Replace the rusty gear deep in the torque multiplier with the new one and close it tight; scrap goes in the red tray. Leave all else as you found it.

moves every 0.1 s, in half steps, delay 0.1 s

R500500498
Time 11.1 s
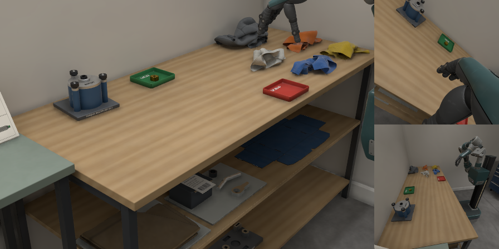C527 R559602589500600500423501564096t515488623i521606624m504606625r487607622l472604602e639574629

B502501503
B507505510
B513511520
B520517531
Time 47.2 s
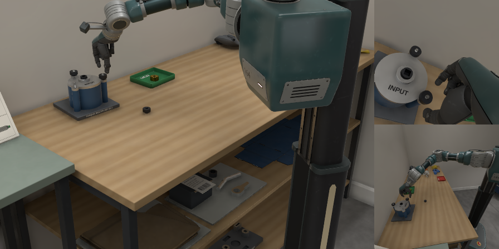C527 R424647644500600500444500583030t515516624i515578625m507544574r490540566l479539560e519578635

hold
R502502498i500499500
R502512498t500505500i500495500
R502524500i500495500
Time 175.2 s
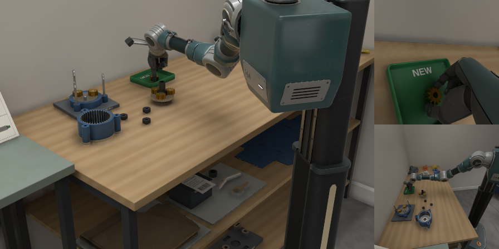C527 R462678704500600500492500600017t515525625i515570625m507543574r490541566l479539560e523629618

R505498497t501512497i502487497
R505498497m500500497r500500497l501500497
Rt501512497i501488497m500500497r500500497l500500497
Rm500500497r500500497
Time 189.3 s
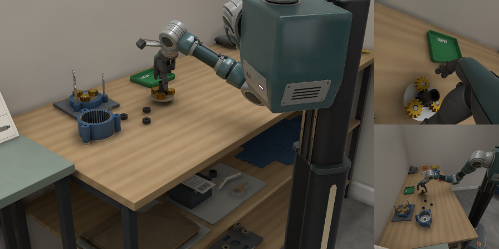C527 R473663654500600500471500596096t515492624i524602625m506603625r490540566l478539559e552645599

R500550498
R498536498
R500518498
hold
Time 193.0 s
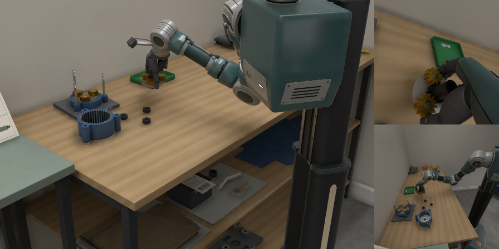C527 R464660653499600500473500596075t515503625i525594626m506593625r490543556l478542551e544644602

R434438483500502500500t506556486i496469498e427474534
R432438482500502502500e425472532
R430442482500502502500e423468528
R428448482500504502500e424466524
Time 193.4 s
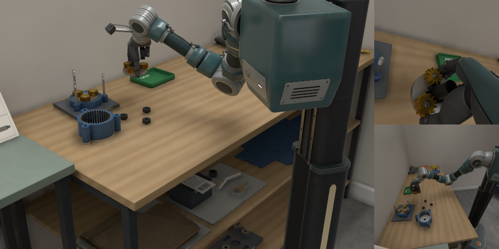C527 R451650650499600500474500597075t516503625i524594626m506593625r490543556l478542551e528639609

R424456481e425464518
R420466479e424464510
R418474478500502502500e425466504
R418478478t503556485e426468498
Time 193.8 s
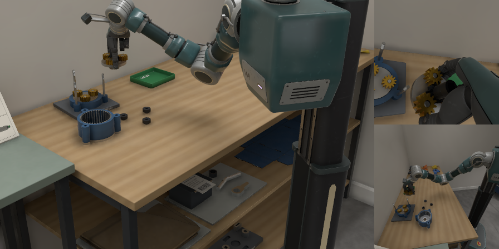C527 R432641645499600499476500597075t517503625i524594626m506593625r490543556l478542551e511632613

R418480478500502502500e426468492
R426488480500502502500e433472485
R440502483502502502500e448482481
R461522489502502502500e470498482
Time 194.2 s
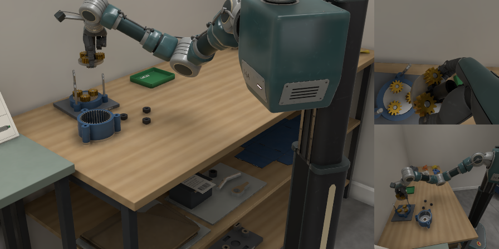C527 R414639641499600499478501597075t517503625i524594626m506593625r490543556l478542551e496626611

R483542494e492512485
R497554495e506520487
R503560496e512522490
R505552497500500502500e509518491
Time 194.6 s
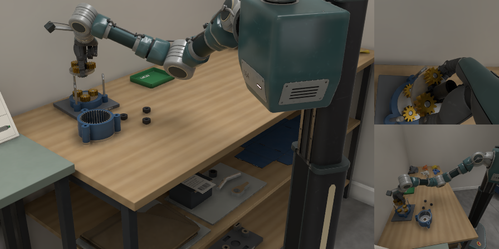C527 R408648640498600500479500598075t517503625i524594626m506593625r490543556l478542551e493627607

R504534499t502555486e505512493
R504514499e501504496
Re498500500
hold
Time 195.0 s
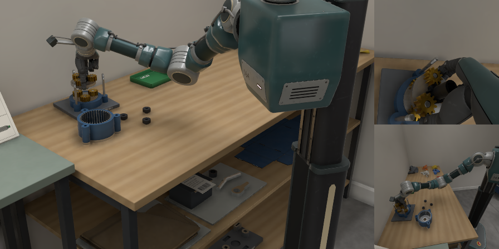C527 R408658640498600499479500598075t515503625i524594626m506593625r490543556l478542551e495631606

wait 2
R502492498
hold
R502496500500498500500
R502500500500494500500
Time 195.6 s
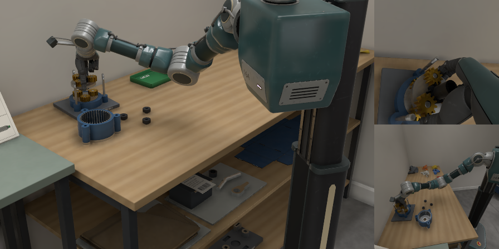C527 R408659640498600499478500598075t515503625i524594626m506593625r490543556l478542551e495631606

R504502503500492500500
R504500503500492500500
R504500503500492500500
R502500500502494502500
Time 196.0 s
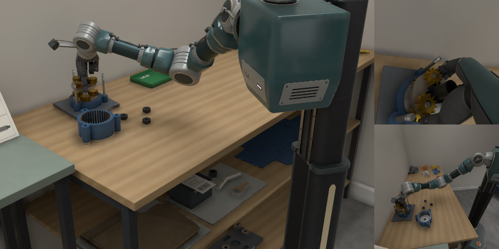C527 R408661641498600499473501596075t515503625i524594626m506593625r490543556l478542551e497631606

R502502500502494502500
R502502500500492500500
R504500501
R504492499500502500500
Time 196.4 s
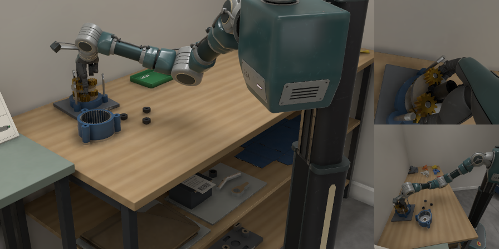C527 R407662641498600499468500595075t515503625i524594626m506593625r490543556l478542551e498632607

R502492498500502500500
R502492498
hold
hold
hold
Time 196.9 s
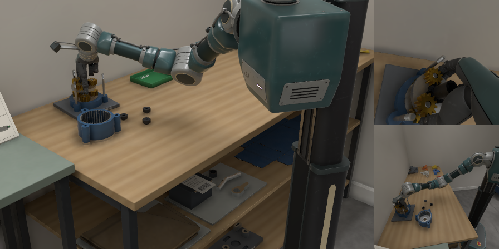C527 R407662641498600499469500595075t515503625i524594626m506593625r490543556l478542551e498632607

R504492499500496502500
R504492499500492502500
R504492499500490500500
R504492499502490500500
hold
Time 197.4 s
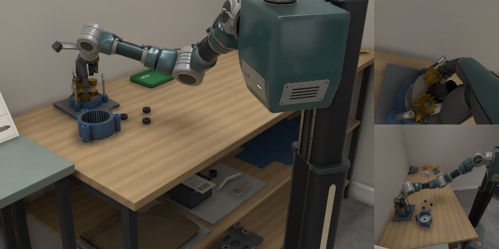C527 R407662641498600499464501593075t515503625i524594626m506593625r490543556l478542551e499632608

R504492501500500500500
R504492503500506500500
R502494502500508500500
R500494498500510500500
